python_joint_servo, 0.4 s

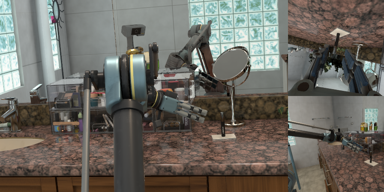R joints -102 41 106 -65 75 -98, 289 942 105, 80 43 -42, -48 88 0, 46. Camera 490 -793 484, -22 96 -17, 97 21 -8
arm.servo_j([-1.774, 0.715, 1.853, -1.130, 1.308, -1.702])
arm.gripper.move(0.046)

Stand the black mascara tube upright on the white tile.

finish()
